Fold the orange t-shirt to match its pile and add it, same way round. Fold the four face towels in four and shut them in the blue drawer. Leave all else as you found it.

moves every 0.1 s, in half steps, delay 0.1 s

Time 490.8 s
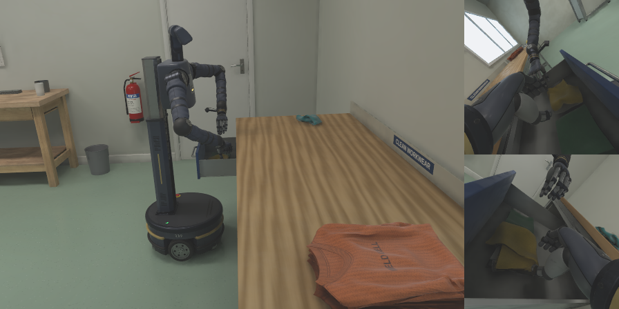C520 R478707805508594533523466591045t515517624i521577625m504577625r487578622l472580609e434632709 L472684855500593463500537593044t515482625i521423626m504424625r487423621l473421609e471597955

R501522510e509512510
R502518512e512510511
R502516512e507512510
R500512515e505512511
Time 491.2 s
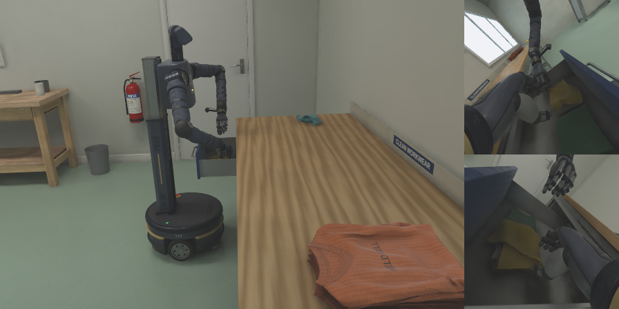C520 R479712807508594533523466591045t515517624i521577625m504577625r487578622l472580609e435635712 L472684855500593463500537593044t515482625i521423626m504424625r487423621l473421609e471597955

R501510516e509510510
R502506520e512508511
R501504523e514508511
R501500523
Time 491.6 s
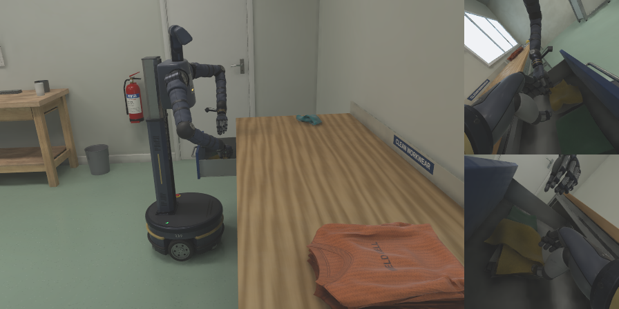C520 R479714811508594533523466591045t515517624i521577625m504577625r487578622l472580609e437637714 L472684855500593463500537593044t515482625i521423626m504424625r487423621l473421609e471597955

R501500523
R499498523
R498496520
R490490516
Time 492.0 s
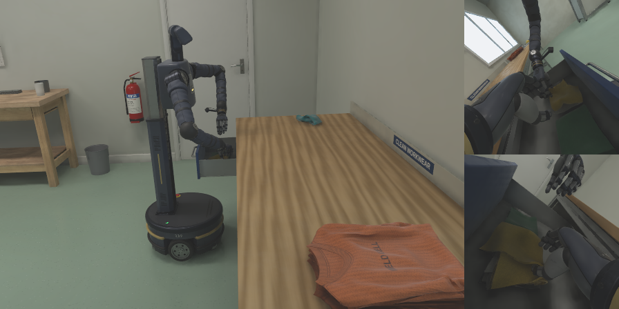C520 R479714816508594533523466591045t515517624i521577625m504577625r487578622l472580609e441639716 L472684855500593463500537593044t515482625i521423626m504424625r487423621l473421609e471597955

R487484512
R486484508e493500498
R488486508e489502497
R491490505e489502499
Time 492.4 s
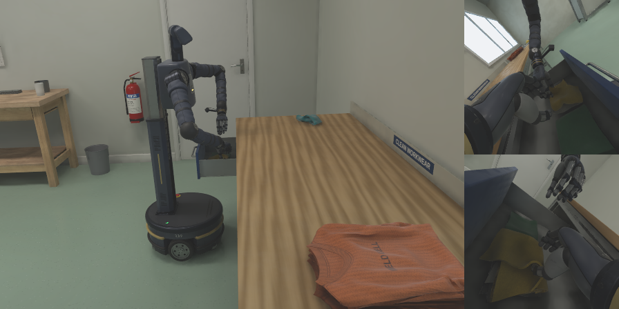C520 R476711819508594533523466591045t515517624i521577625m504577625r487578622l472580609e440639716 L472684855500593463500537593044t515482625i521423626m504424625r487423621l473421609e471597955

R494494502r500497500l500498500e491502498
R498498499t500505500i500498500m500498500r500494500l500494500e498500499
R499500496t500503500i500497500m500496500r500497500l500498500e501498498
R499500496t500503500i500498500m500499500r500496500l500496500e501496498
